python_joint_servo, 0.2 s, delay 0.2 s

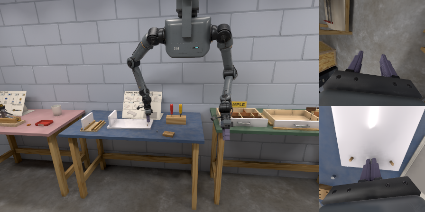R joints -41 47 -50 79 9 -20 -52, -104 -374 47, 0 0 -100, -92 -39 0, 5. L joints -29 16 -10 95 4 -35 112, 317 284 132, 50 4 -86, -86 -9 -50, 50. Torso joints 758. Base. Camera 1477 96 748, -92 -21 -32, -21 98 -4
right.servo_j([-0.723, 0.826, -0.874, 1.384, 0.162, -0.346, -0.912])
right.gripper.move(0.005)
left.servo_j([-0.508, 0.272, -0.175, 1.659, 0.063, -0.615, 1.949])
left.gripper.move(0.050)
torso.move(0.758)
base.move(0.000, 0.000, 0.000)

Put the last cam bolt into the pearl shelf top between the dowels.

right.gripper.move(0.024)
